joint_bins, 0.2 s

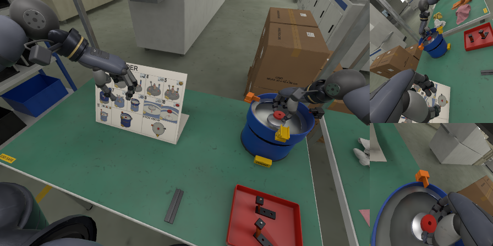R joints 77 37 -75 82 72 -59 11, 659 -145 1001, 0 0 -100, 84 55 0, 22, tips 14 20 125, 15 71 125, 7 43 68, -10 41 60, -21 40 55. L joints 72 87 -53 116 113 -74 -25, 419 329 1133, 0 0 -100, -57 82 0, 25, tips 15 -27 124, 23 -67 125, 6 -67 125, -10 -41 66, -22 -39 60. Torso joints 729. Base. Head 20 48. Camera 124 27 1439, 63 23 -74, 34 -94 0

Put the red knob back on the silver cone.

134 125 130 122 138 118 117 0 129 137 126 129 120 126 128 128 124 128 128 124 128 128 125 128 128 128 128 128 128 128 67 128 128 128 128 128 128 128 128 128 128 128 128 128 128 128 128 128 128 128 128 128
